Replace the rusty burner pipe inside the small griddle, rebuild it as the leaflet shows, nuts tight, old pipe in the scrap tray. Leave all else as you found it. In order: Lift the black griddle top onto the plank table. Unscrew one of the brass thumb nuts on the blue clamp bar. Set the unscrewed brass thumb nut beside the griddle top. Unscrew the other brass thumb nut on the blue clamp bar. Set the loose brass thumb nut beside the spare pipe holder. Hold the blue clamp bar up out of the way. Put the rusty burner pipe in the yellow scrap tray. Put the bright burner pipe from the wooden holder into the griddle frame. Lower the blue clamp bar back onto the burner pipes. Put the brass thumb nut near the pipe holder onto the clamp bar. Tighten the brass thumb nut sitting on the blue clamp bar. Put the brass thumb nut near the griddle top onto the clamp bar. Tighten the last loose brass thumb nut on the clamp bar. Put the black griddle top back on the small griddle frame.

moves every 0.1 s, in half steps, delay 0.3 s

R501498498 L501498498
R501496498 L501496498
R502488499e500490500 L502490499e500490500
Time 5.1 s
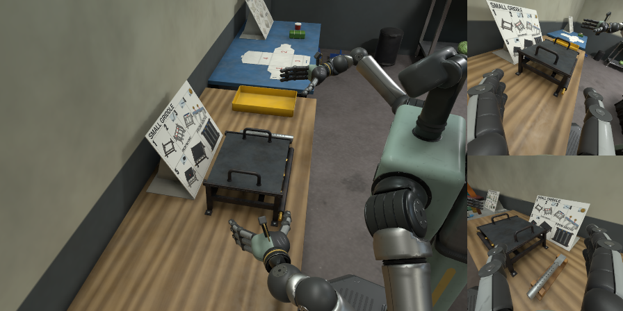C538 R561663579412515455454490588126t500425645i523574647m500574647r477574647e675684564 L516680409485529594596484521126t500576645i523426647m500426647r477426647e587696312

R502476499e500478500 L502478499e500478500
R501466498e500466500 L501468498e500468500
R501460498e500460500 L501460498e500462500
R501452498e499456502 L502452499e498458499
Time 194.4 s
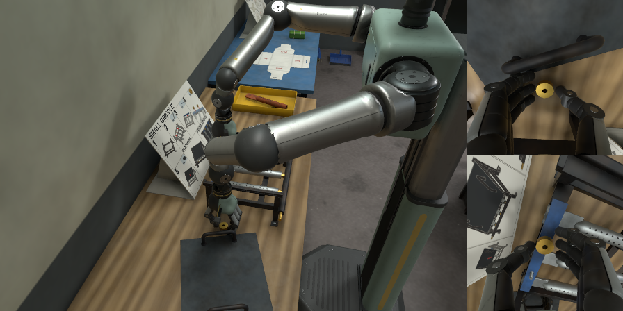C538 R490704518500600500593500537033t500474645i523525647m500525647r477524647e539589557 L490726448500600500403500523033t500526645i523475647m500476647r477476647e513607395

R502498501499388498500e498504499
R502496501500390500500e499504496
R502498501500392500500e498500494
R502500501500390500500
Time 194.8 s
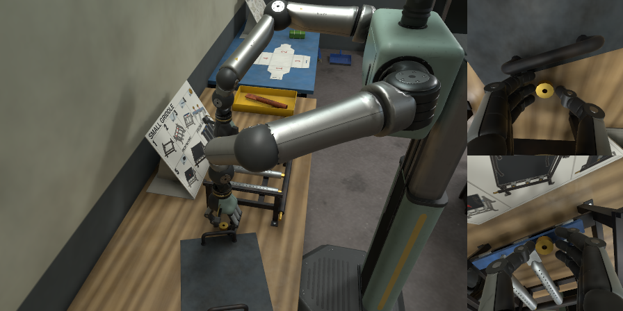C538 R490704518500600500545500589033t500474645i523525647m500525647r477524647e539589557 L490726448500600500403500523033t500526645i523475647m500476647r477476647e513607395

R502498501500418500500
R502496501500462500500
hold
hold
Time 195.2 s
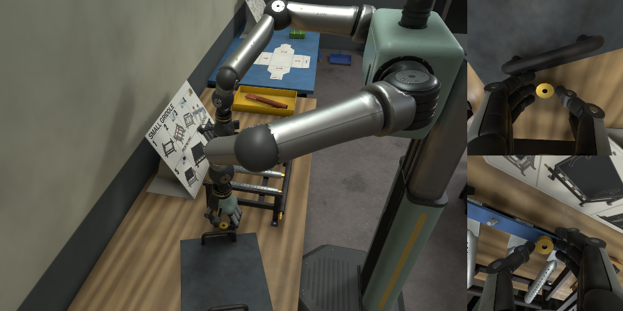C538 R490704518500600500457500590033t500474645i523525647m500525647r477524647e539587555 L490726448500600500403500523033t500526645i523475647m500476647r477476647e513607395

Rt500501500r500499500 Lm500501500r500501500
Rt500504500i500496500m500496500r500496500 Lt500496500i500504500m500504500r500505500
Rt500505500i500495500m500495500r500495500 Lt500495500i500505500m500505500r500506500
Rt500501500i500495500m500495500r500495500 Lt500495500i500505500m500505500r500506500
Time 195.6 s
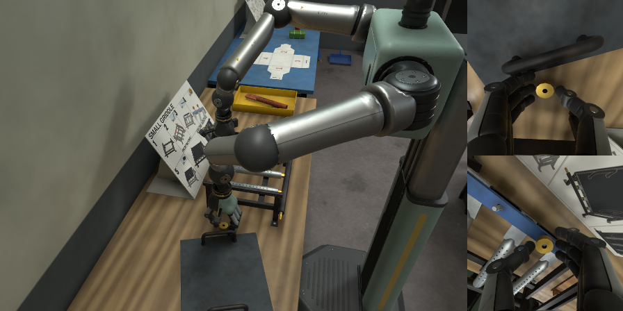C538 R490704518500600500449500586033t500474645i523525647m500525647r477524647e538586555 L490726448500600500403500523033t500526645i523475647m500476647r477476647e513607395

Rt500501500i500499500m500498500r500499500 Lt500499500i500502500m500501500r500501500
Rt500519493i500492497m500491497r500492497 Lt500483493i500508497m500510496r500509496
R502500501t500534483i500484494m500483494r500484494 Lt500468484i500516494m500518493r500516493
Rt500540476i500480492m500478491r500480492 Lt500464479i500518493m500523491r500519492
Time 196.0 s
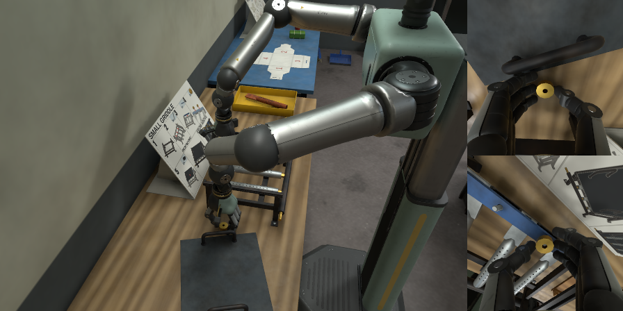C538 R490704518500600500449500586028t500476645i523520647m500521647r477519647e538586555 L490726448500600500403500523027t500523645i523480647m500478647r477482647e513607395

Rt500534480i500488495r500488495 Lt500472484i500511495m500528489r500511495
R496496509500530500500t500530484i500494499m500472490 L501488502t500481490i500505498m500534488r500505499
R495496510501574502500t500523489i500504503m500477493r500502502 L501472502t500490497i500499502m500531491r500499502
R496496509501604502500t500519492i500507504m500480494r500505503 L501452502t500495500i500496503m500528492r500496503
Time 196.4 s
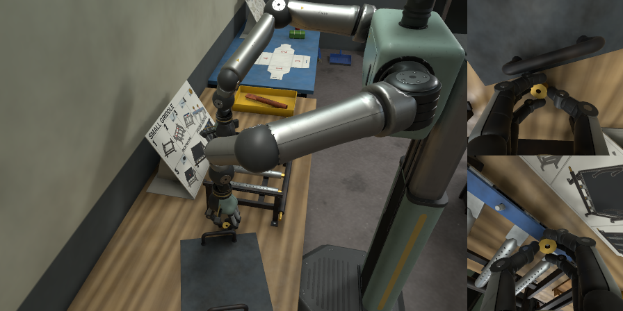C538 R491704517500600500449500586023t500484643i523504640m500524647r477503640e538587555 L490726448500600500403500523022t500509639i523496641m500469649r477498640e513607395

R499498511501612502500t500513495m500482495r500507504 L501436504t500498501i500494503m500526493r500494503
R501498512501612502500t500509497i500506502m500484496r500507503 L503420503t500500501i500493503m500522494r500493503e500452487
R503498510501612502500t500507498i500505502m500486497r500506503 L502408501500500500500t500501501i500493503m500519495r500493503e502442485
R505498509500612500500t500506498i500505501m500488497r500505501 L502404501t500501500i500494502m500515496r500494502
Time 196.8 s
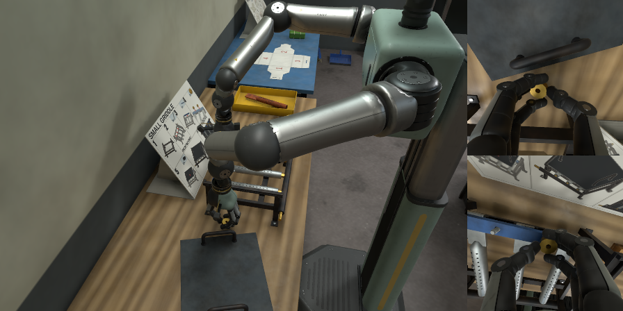C538 R490704517500600500503500600023t500484643i523506643m500525647r477504642e539591557 L489719448500600500403500523023t500511642i523495642m500470649r477497642e513604394

R504500507500612500500t500506498i500504501m500490497r500504501 L502406501i500495502m500512497r500495502
R506500505500612500500t500505498i500504501r500504501 L502420501t500498499i500496501m500510497r500496501
R506500505502612499500t500507498i500502501m500489497r500502501 L502438501t500498499i500497501m500508498r500497501
R505500503502612499500t500511496i500499500m500488496r500499500e501518496 L502462501
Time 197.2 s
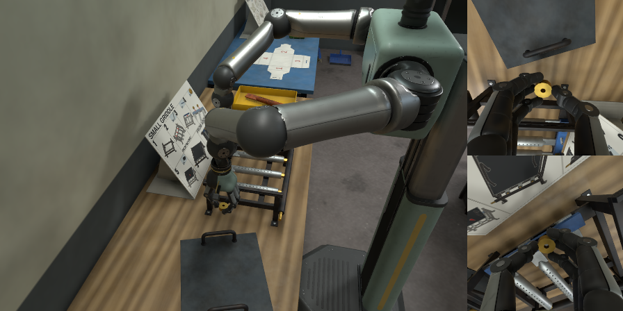C538 R490704518500600499576501565024t500480645i523512645m500523647r477511644e540597561 L489700448499600501403499523025t500520645i523487645m500477648r477490645e514592389

R505500503500612500500t500515495i500496499m500487496r500496499e499506496 Lt500495498m500510497
R505500503500612500500m500486496e499502496 L502496501t500491497i500502499m500511496r500502499
R505500503500610500500e499502496 Lt500489496i500503499m500512496r500503499
R506500500502612499500t500512496m500488497e500504494 Lt500489496i500503499r500503499
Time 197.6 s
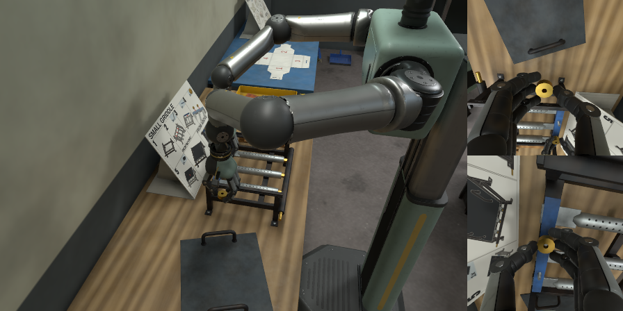C538 R490704518500600500599500487024t500480645i523514645m500522647r477513645e541603563 L489689448500600500403500523026t500521645i523484646m500478648r477486646e516585386

R506500500502612499500t500510497i500501500m500489497r500502500e500498492 Lt500488496i500503499m500513496r500503499
R506500498500612500500t500507498i500503501m500490497r500503501e501502496 Lm500514496
R506500498501612502500t500505498i500504501m500491497r500504501e499504496 Lt500490497r500501500
R506500498501610502500t500505499e499504496 Lt500491497i500499500m500513496
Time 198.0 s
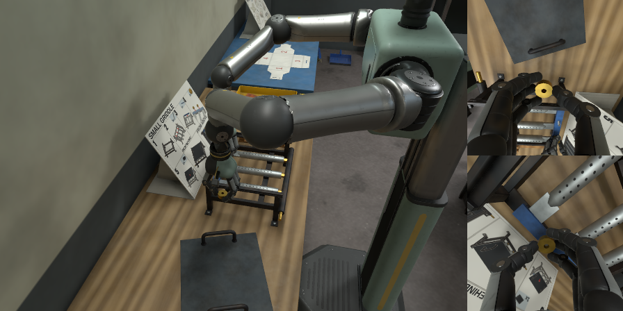C538 R490704519500600500549500413024t500481645i523511644m500522647r477510644e541603562 L489689448500600500403500523024t500520645i523487645m500478647r477489645e516585387

R504500499500610500500m500491498e501506496 Lt500493498m500512497r500499501
R504500499500608500500t500509497i500499500m500489497r500499500e498502492 Lt500495499i500498501m500511497r500498501
R504500499500610500500t500512496m500488497e498504494 Lt500496499i500498501
R504500499501612502500e499504496 Lt500496499m500510497r500498500
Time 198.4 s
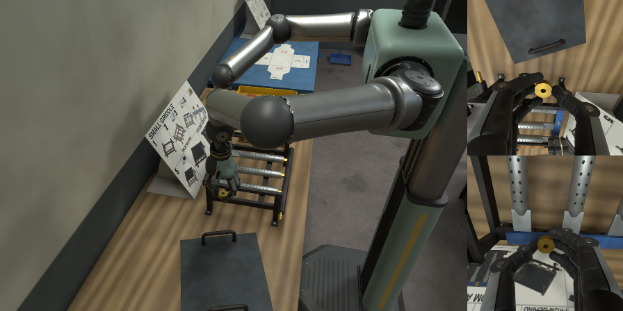C538 R490704519500600501478500403025t500479645i523514645m500522647r477513645e541603563 L489689448500600500403500523024t500519644i523488645m500477648r477490645e516585387

R504500499501612502500e501500498 Lt500497499i500498500r500498500
R504498499501610502500t500510497m500490497e499506496 Lt500498499m500509497r500498500
R502500499498608501500t500508497m500490497 Li500498501m500508498r500498501
R502500499498580501500t500507498i500501500m500491497r500501500 Lt500494498i500500501m500510497r500500501
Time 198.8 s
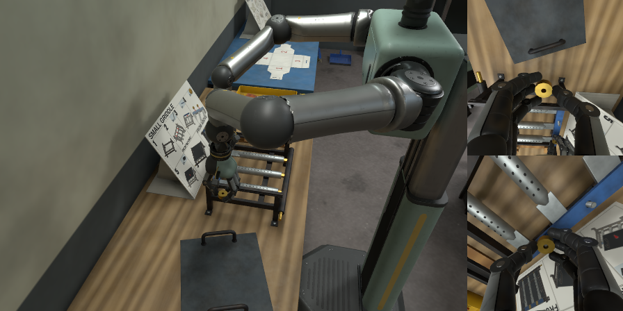C538 R490704518500600501413501451024t500480645i523513645m500521647r477512645e541603563 L489689448500600500403500523025t500520645i523486646m500477648r477488645e516585387

R502500499500536500500t500506498i500502500r500502500 Lt500489496i500502499m500512496r500503499
Rt500505499 Lt500486495i500505498m500513496r500505498
Rt500506498m500490497r500501500 Lt500488496i500503499r500503499
Rt500509497i500499500m500489497r500499500 Lt500490497
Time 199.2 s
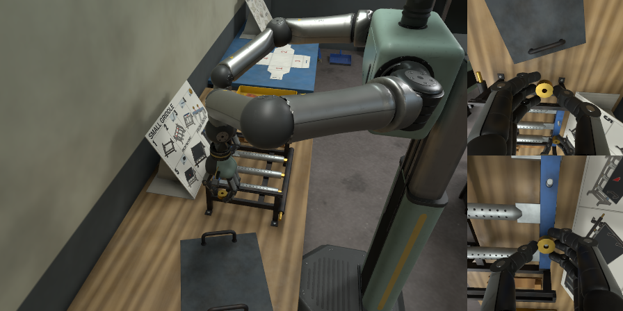C538 R490704518501600500401501516024t500480645i523513645m500522647r477513645e541606564 L489689448500600500403500523025t500521645i523484646m500478647r477487646e516585387

Rt500504499i500499500m500495499r500499500 Lt500492497m500512496
Rt500499500i500499500m500501500r500499500 Lt500494498i500499500r500499500
Ri500501500r500501500 Lt500495499i500498501m500511497r500498501
Rt500499500i500502500m500501500r500502500 Lt500496499m500510497
R502498501t500499500i500503500m500501500r500503500
Rt500498500i500503500m500502500r500503500 Lt500496499i500499500r500498500
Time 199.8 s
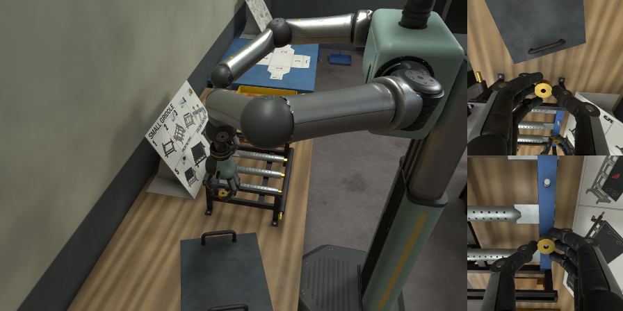C538 R490704518501600500401501516026t500479645i523514645m500523647r477513645e541606563 L489689448500600500403500523024t500519645i523488645m500477648r477490645e516585387

Rt500495500i500506501m500504500r500506501 Lt500497499i500498500
Ri500506501m500503500r500507501 Lm500509498r500498500
Rt500497500i500506501m500501500r500507501
Rm500498500 Lt500493498i500501500m500511497r500501500
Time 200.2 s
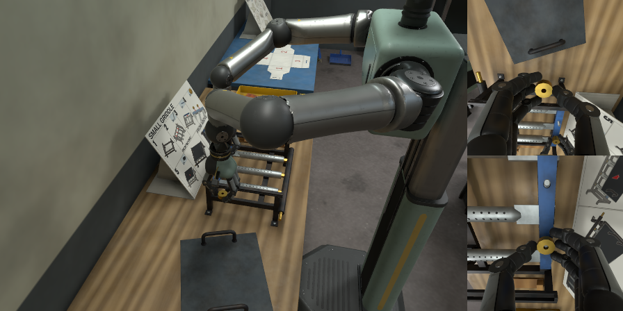C538 R490704518501600500401501516030t500477645i523517645m500525647r477516645e541606563 L489689448500600500403500523025t500520645i523486646m500478647r477488646e516585387

R502498501500472500500m500498499e498488494 L502498501500474500500t500490496i500503499m500512496r500503499
R502498501500428500500 L502498501500436500500t500489496
R502498501500400500500t500500499i500501500 L502498501500410500500t500490497
R502498501500392500500e495472489 L504498501498404501500m500513496e497512503
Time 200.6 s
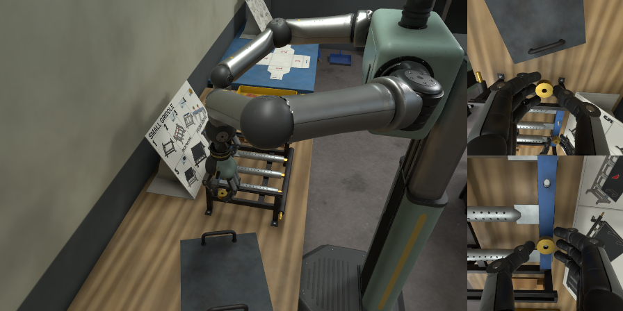C538 R490704518501600500401501516035t500473646i523523646m500526647r477523646e541606563 L489689448500600500403500523025t500521645i523485646m500478647r477487646e516585387

R502498501498392501500 L502498501498404501500t500492498
R503498503499392498500 L502498501500402500500m500512496e498496507
R503498503499392498500 L502498501500402500500t500493498m500511497
R501496502500390500500e492466481 L502496501500404500500t500494498i500499500r500499500e497502505
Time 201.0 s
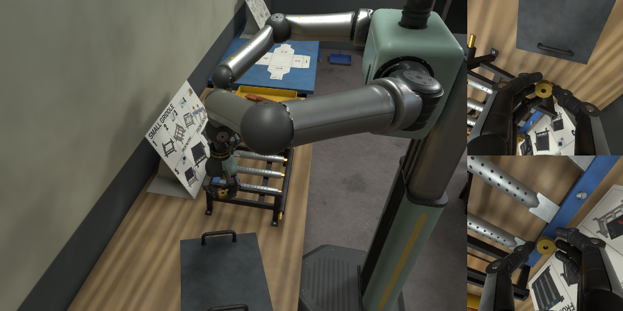C538 R490704518500600500417500444033t500474645i523524646m500525646r477524646e540599562 L489689448500600500410500457024t500520645i523487645m500478648r477489645e516589386

R501498502500392500500 L502498499500404500500t500495499i500498501m500510497r500498501
R502498501500392500500 L502498501498402501500t500496499e496496507
R504500501499392498500e496486487 L504498501498404501500
R502498501498392499500e498498494 L501496504501404502500i500499500m500509497e499506504
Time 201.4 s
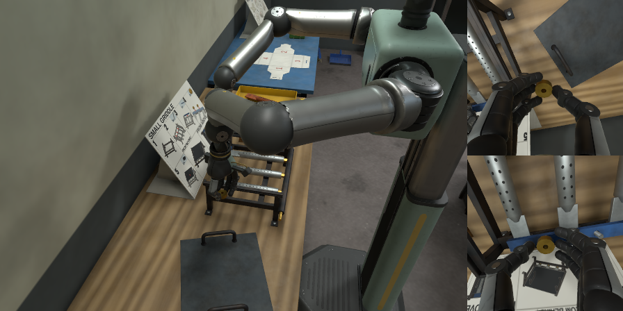C538 R490704518500600501486501401033t500474645i523524646m500525646r477524646e539592558 L489689448500600500462500407025t500520645i523487645m500478648r477489645e516589386

R503498503498392499500e499502498 L502498501500428500500t500497499i500499500m500508498r500499500
R502496501500392500500e499502496 L502496501500468500500i500498500r500498500
R502498501500390500500e498502494 L504498501500492500500
R502498501500390500500e499508498 Lt500495498i500501500m500510497r500501500
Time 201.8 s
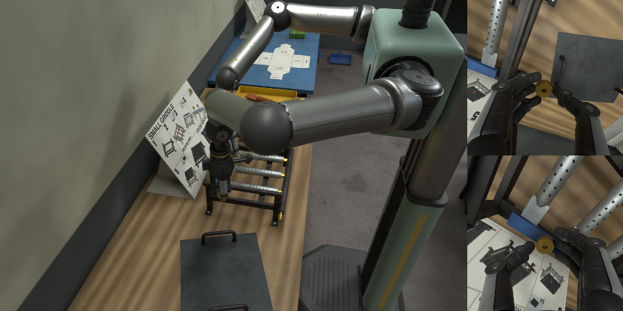C538 R490704518500600500562500422033t500474645i523524646m500525646r477524646e539590557 L489689448500600500531500405025t500521645i523485646m500478647r477488646e516589386

R502498501498392501500e500504500 Lt500491497i500502500m500511497r500502500
R502500501498392501500e499502498 Lt500489496i500503499m500512496r500503499
R502498501500392500500e499504496 Li500503499
R502498501500392500500e499508498 Lt500491497m500511497
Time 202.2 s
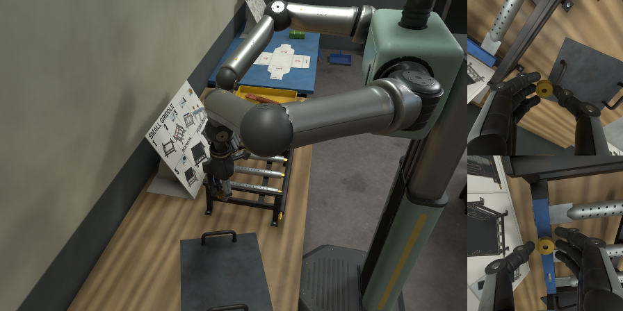C538 R490704518500600500598500482033t500474645i523524646m500525646r477524646e539590557 L489689448500600500539500408025t500521645i523484646m500478647r477486646e516589386

R504498501499392498500e498502494 Lt500492498i500501500
R502498501500390500500e498500494 Lm500513496
R502498501500390500500e498502494 Lt500493498m500512497
R502496501500390500500e499500496 Lt500494498i500499500m500511497r500499500
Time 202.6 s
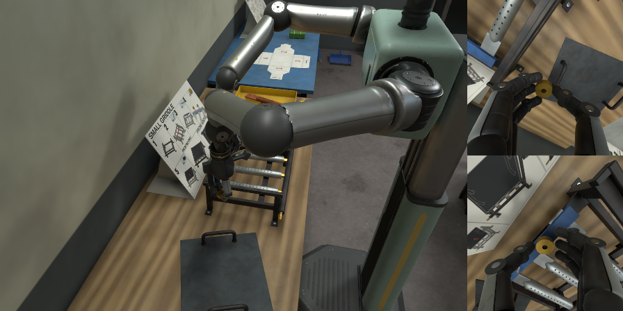C538 R490704518500600500580500560033t500474645i523524646m500525646r477524646e539590558 L490689448501600500539500408024t500520645i523487645m500478647r477489645e516589386

R502498501499392498500e498502492 Lt500496499i500498501m500510498r500499501
R502498501499390498500 Lt500497499m500509497r500498501
R502498501498390499500 Li500498501
R502498501498392501500 Lt500497499i500498500
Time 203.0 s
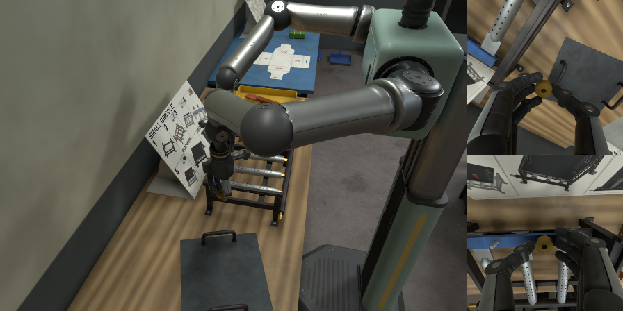C538 R490704518500600500500500600033t500474645i523524646m500525646r477524646e539589557 L489689448500600500539500408025t500520645i523487645m500477648r477489645e516589386

R504498501500420500500 Lt500497499i500498500m500507498r500499500
R503498503500464500500 Lt500495499i500499500m500509498
Lt500492498i500501500m500510498r500501500
R502498501 Lt500489496i500503499m500511497r500503499
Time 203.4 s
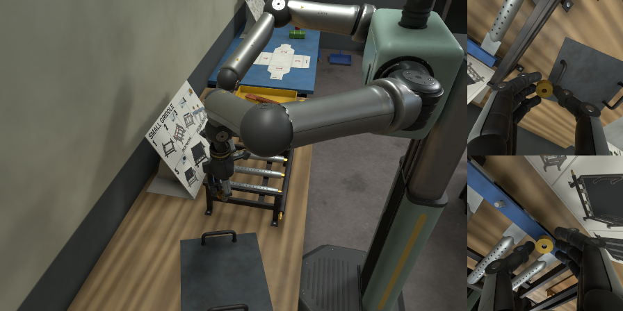C538 R490704518500600500434500575033t500474645i523524646m500525646r477524646e538585554 L489689448500600500539500408025t500521645i523485646m500478647r477487646e516589386

hold
Lt500492498m500510497r500501500
Rt500501500i500498500m500499500r500499500 Lt500496499i500499501r500499501
Rt500505500i500495500m500495500r500495500 Lm500510497
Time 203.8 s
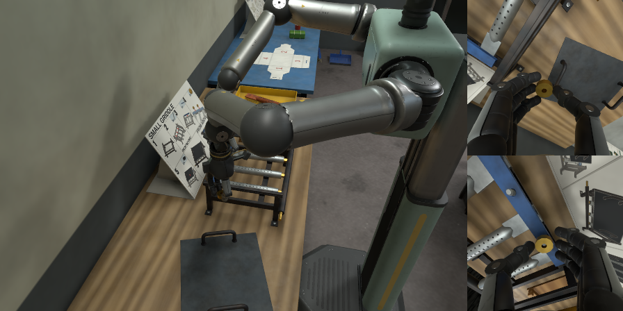C538 R490704518500600500423500563033t500474645i523524646m500525646r477524646e538583553 L489689448500600500539500408024t500520645i523486645m500478648r477488645e516589386

Rt500508500i500492500m500492500r500492500 Lt500497499m500509498r500498501
Rt500510500i500496500m500490500r500496500 Lt500497499i500499500m500508498
Rt500499500i500495500m500501500r500496500 Lt500497499i500499500
Ri500496500r500496500 Lt500497499i500498500m500507498r500499500
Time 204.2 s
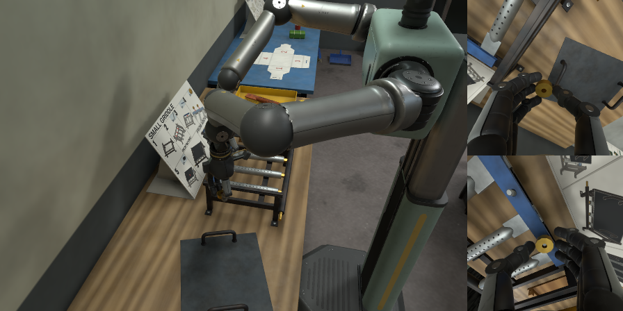C538 R490704518500600500423500564029t500476645i523521646m500522646r477521646e538583553 L489689448500600500539500408025t500520645i523485646m500478648r477488646e516589386

Rt500511496i500496499m500493498r500496499 Lr500499500
Rt500528488i500489496m500483495r500489496
Rt500541477i500482492m500476491r500482492 Lt500495499i500501500m500509498
Rt500541474i500483492m500473489r500483492 Lt500493498i500502499m500510497r500501499
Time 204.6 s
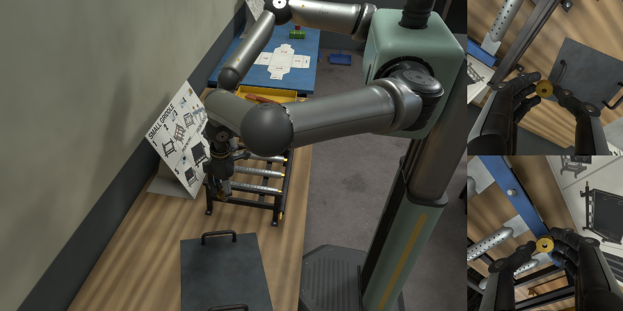C538 R490704518500600500423500564028t500476645i523516646m500521647r477516646e538583553 L489689448500600500539500408026t500521645i523484646m500478648r477487646e516589386

R498498507501512502500i500488494m500469487r500488494 Lr500502499
R494498508501550502500t500535477i500495498m500465486r500495498
R494498508500590500500t500533480i500500501r500500501 Lm500509497
R495496510500608500500t500531482i500502502m500465486r500502502
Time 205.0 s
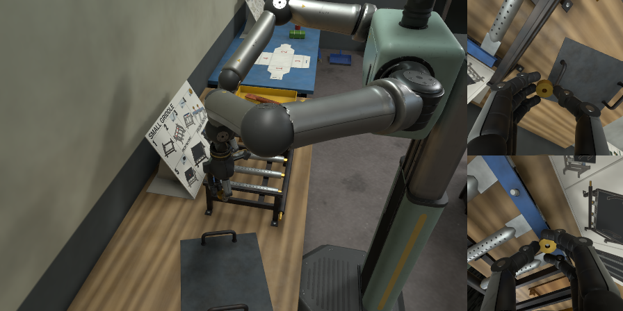C538 R491704517500600500423500564022t500485643i523498639m500525647r477498639e538584553 L490689448500600500539500408025t500521645i523485646m500478648r477487646e516589386

R495496512501612502500t500529483i500503502m500466487r500503502
R497498511501612502500t500528484m500467487
R500498513500612500500t500526486i500503501m500468488r500503501
R501496512500610500500t500525487m500469488
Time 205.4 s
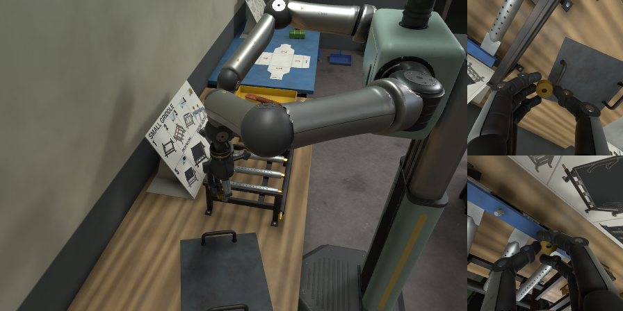C538 R490704517500600500477500597022t500485643i523497639m500525648r477497639e539590557 L489689448500600500539500408025t500521645i523485645m500478648r477488645e516589386

R503498512500612500500i500502501r500502501
R505498511500612500500t500525487m500470489
R507498510502612499500
R509498508502610499500
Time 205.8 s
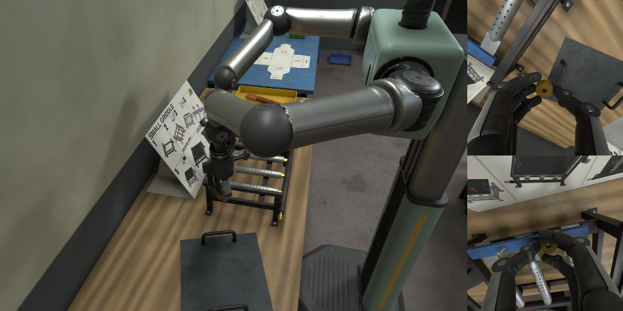C538 R489704517500600500556500583022t500484644i523500640m500524648r477500640e540597561 L489689448501600500539500408025t500521645i523485645m500478648r477488645e516589386

R510498505501610502500t500525487i500501500e501522504
R510498505501612502500m500471489r500501500e501512502
R511498503500610500500t500524488e499502496
R511498501500610500500e501504498
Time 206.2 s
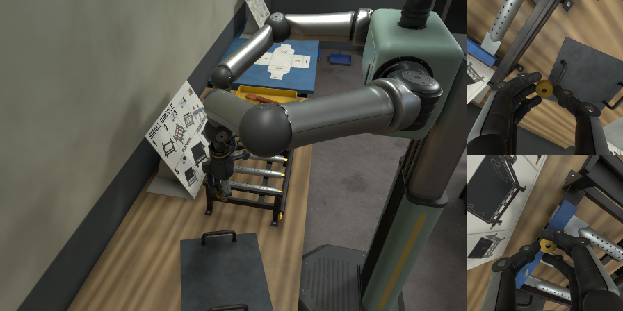C538 R489704518500600500599500515022t500484644i523500641m500524648r477500641e541603562 L489689448501600500539500408025t500521645i523485645m500478648r477488645e516589386

R511498501500610500500e499502496
R510498499500608500500e499504496
R510498497500610500500e498504494
R509498495500610500500e501500496
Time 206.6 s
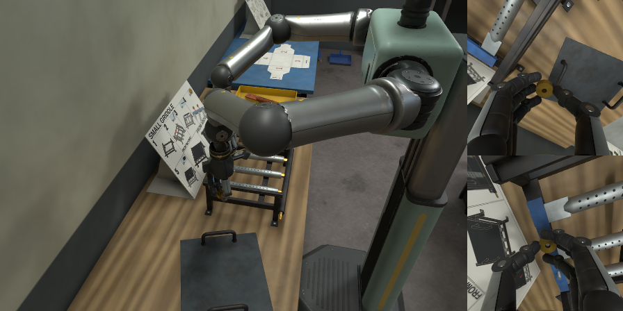C538 R489704519500600500578500437022t500484644i523501641m500524648r477501641e541603563 L489689448500600500538500408025t500521645i523485645m500478648r477488645e516589386

R507498494500610500500e500504494
R507498494500610500500e498500492 L502498499
R504498493501610502500e498502492
R504498493501610502500e498504494
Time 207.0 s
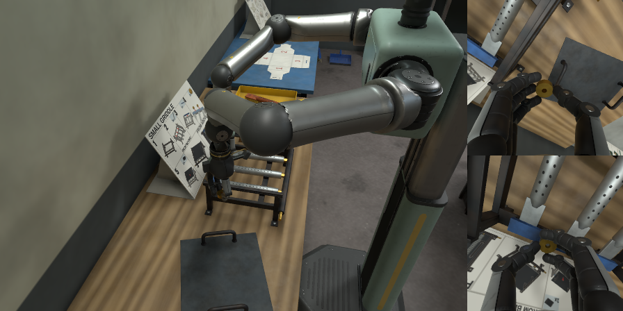C538 R490704519500600500507500400022t500484644i523501641m500524648r477501641e541603563 L489689448500600500538500408025t500521645i523485645m500478648r477488645e516589386

R502498493500610500500e500502494
R500498494500612500500e497504490
R500498494501610502500e498498492
R498498494501612502500t500525487m500469488
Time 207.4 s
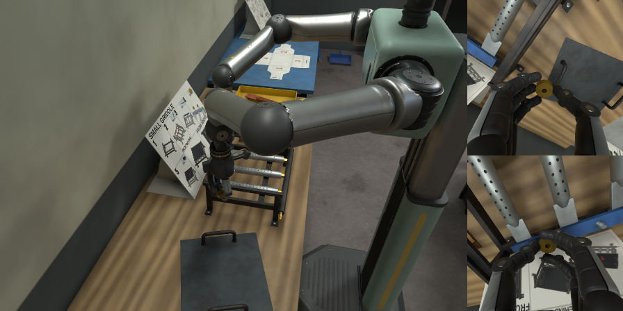C538 R491704519500600500432500427022t500484644i523501641m500524648r477501641e541603563 L490689448500600500538500408025t500521645i523485645m500478648r477488645e516589386

R498498494501600502500
R497498497500564500500
hold
hold
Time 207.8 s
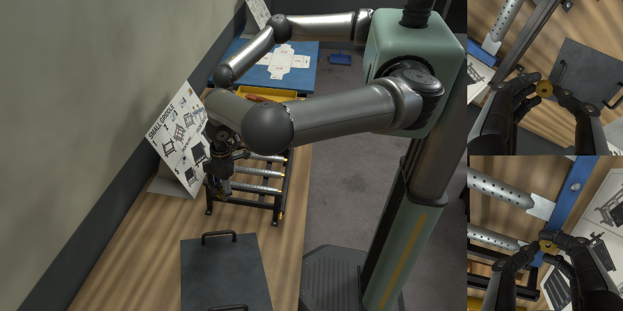C538 R491704518500600500400500498022t500484644i523500640m500524648r477501641e541606563 L490689448500600500539500408025t500521645i523485645m500478648r477488645e516589386

R502498501500500500500
hold
Rt500524488m500469487
hold
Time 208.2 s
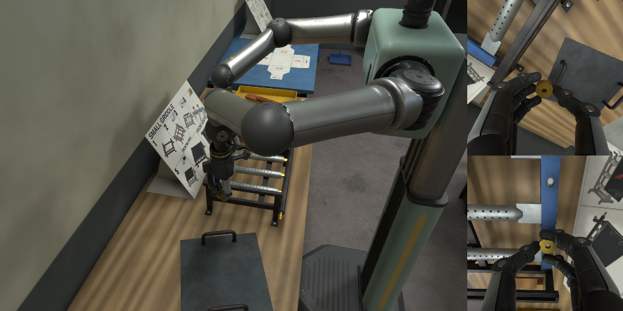C538 R491704518501600500401501515023t500484644i523501640m500524648r477501641e541606563 L489689448500600500539500408025t500521645i523485645m500478648r477488645e516589386

hold
R502498501500500500500
hold
hold
hold
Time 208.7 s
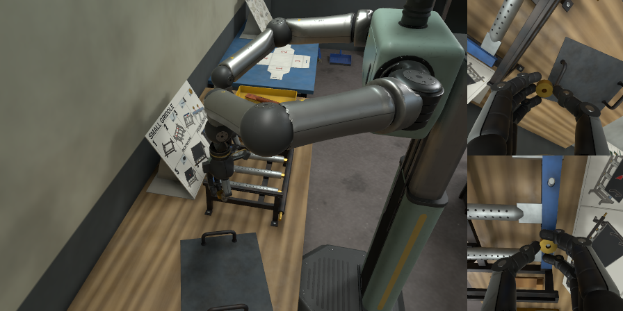C538 R491704518501600500401501514023t500484644i523501640m500525648r477501641e542606564 L489689448500600500539500408025t500521645i523485645m500478648r477488645e516589386

R502498501500500500500
hold
Rt500523489
hold
Rt500517492m500475491
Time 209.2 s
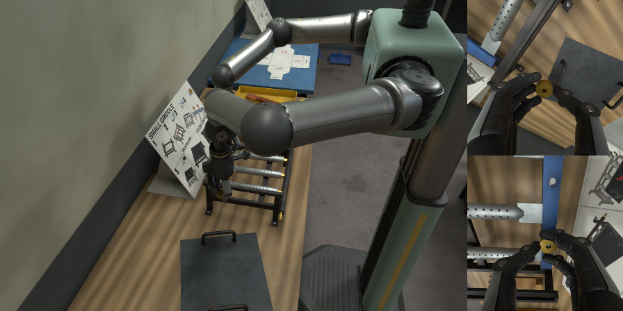C538 R491704518500600500401500513023t500485644i523501640m500525648r477501641e542606564 L489689448500600500539500408025t500521645i523485645m500478648r477488645e516589386

Rt500506498m500491498
Rt500499500m500500501
Ri500501500m500501500r500501500
Ri500502500r500502500
Rt500500499m500500499
Rt500498500i500504501m500502500r500504501
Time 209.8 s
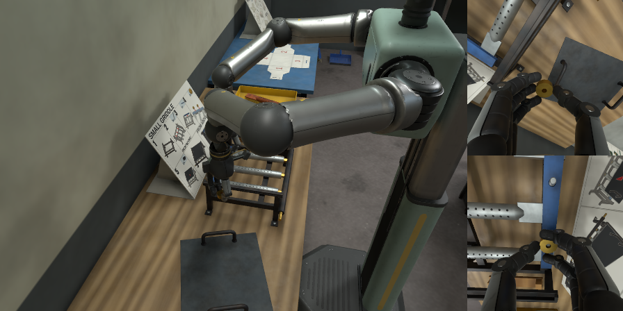C538 R491704518501600500401500513027t500482644i523501640m500527649r477502641e542606564 L489689448500600500539500408025t500521645i523485645m500478648r477488645e516589386

Rt500493500i500514503m500505499r500512503
Rt500488500i500524505r500518504
Rt500492501i500519505m500502499r500517505
Rm500499499r500512503
Rm500497499
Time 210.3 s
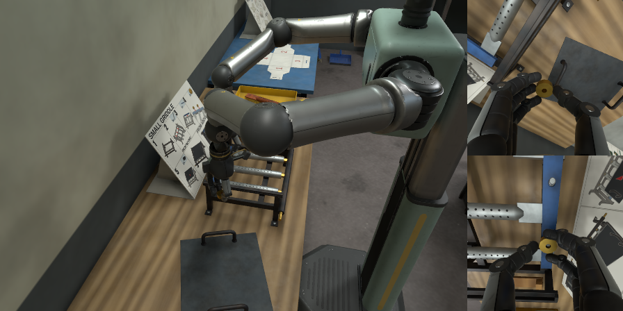C538 R491704518501600500401501513037t500477644i523514643m500531648r477513643e542606564 L489689448500600500539500408025t500521645i523485645m500478648r477488645e516589386

R502496501i500502501m500497500r500504501
R498480501501506502500m500497500
R497458503m500497500e499470502
R501440512500504500500r500501500e501444510
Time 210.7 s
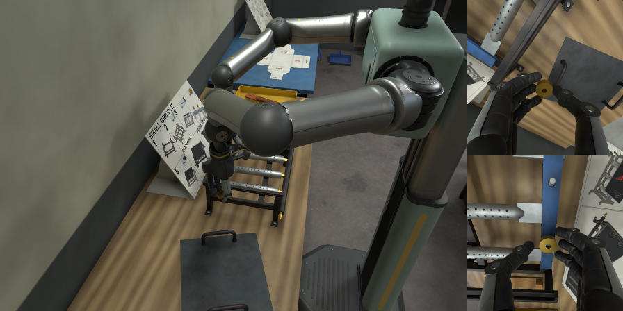C538 R491704518501600500401501513040t500472645i523525646m500530647r477524646e542606564 L489689448500600500539500408025t500521645i523485645m500478648r477488645e516589386

R508432527e504432520
R518448555e515448544
R525470580e527460563 L503496503500498500500
R527486594e534464567 L503498518500492500500
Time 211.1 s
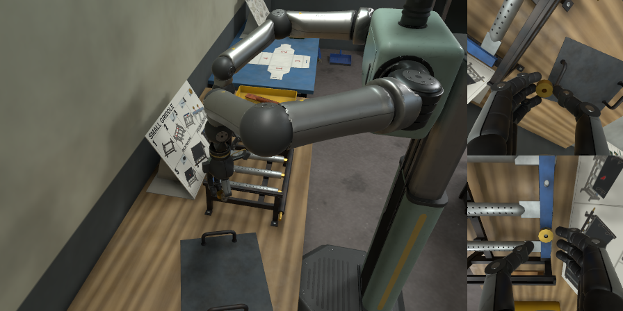C538 R491695520500600500401500517037t500472645i523526647m500527647r477526647e541600565 L489689448500600500539500408025t500521645i523485645m500478648r477488645e516589386

R531490597e538474566 L501500533500484500500e487496535
R529488594 L499498546499476502500e482486551
R529488592 L497496555499470502500e481494556
R528490588 L499498561500468500500e481506558
